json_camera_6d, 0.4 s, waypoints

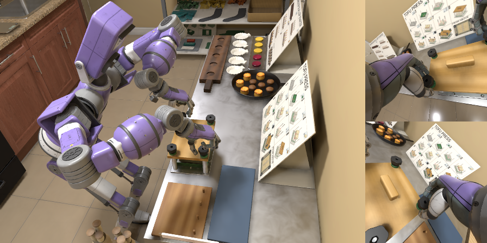R 73 97 1109, 11 75 65, 94 -28 17, 43, tips 14 17 124, 24 76 125, 6 76 125, -10 40 66. L -4 -26 1264, 11 75 65, -95 27 -15, 43, tips 15 -18 125, 24 -76 126, 6 -75 125, -10 -40 66. Base. Camera 936, -10 -75 -65
{"right": {"position": [0.073, 0.097, 1.109], "rotation": [-0.310, -0.595, 0.742, 0.945, -0.281, 0.170], "gripper": 0.043, "thumb": [0.014, 0.017, 0.124], "index": [0.024, 0.076, 0.125], "middle": [0.006, 0.076, 0.125], "ring": [-0.010, 0.040, 0.066]}, "left": {"position": [-0.004, -0.026, 1.264], "rotation": [0.289, 0.602, -0.744, -0.951, 0.267, -0.153], "gripper": 0.043, "thumb": [0.015, -0.018, 0.125], "index": [0.024, -0.076, 0.126], "middle": [0.006, -0.075, 0.125], "ring": [-0.010, -0.040, 0.066]}, "base": [0.000, 0.000, 0.000]}

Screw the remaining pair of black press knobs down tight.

{"right": {"position": [0.073, 0.098, 1.108], "rotation": [-0.445, -0.545, 0.710, 0.889, -0.364, 0.277], "gripper": 0.033, "thumb": [0.015, 0.022, 0.124], "index": [0.024, 0.071, 0.125], "middle": [0.006, 0.069, 0.125], "ring": [-0.010, 0.040, 0.065]}, "left": {"position": [-0.004, -0.026, 1.264], "rotation": [0.270, 0.607, -0.748, -0.958, 0.250, -0.143], "gripper": 0.030, "thumb": [0.015, -0.025, 0.125], "index": [0.024, -0.068, 0.126], "middle": [0.006, -0.069, 0.126], "ring": [-0.010, -0.040, 0.065]}, "base": [0.000, 0.000, 0.000]}
